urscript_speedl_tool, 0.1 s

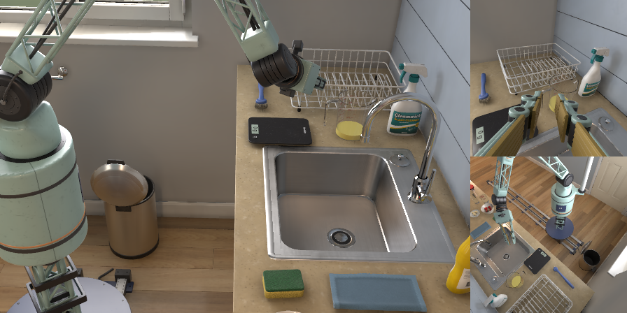R 251 743 1448, 43 51 75, 85 4 -52, 26. Base. Camera 1954, 1 58 82, 100 -2 0

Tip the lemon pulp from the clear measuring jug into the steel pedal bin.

speedl(in_tool([0.003, 0.029, 0.208, 0.37, -0.45, -0.36]), a=5)
rq_move(224)
set_base([0.000, 0.000, 0.00])
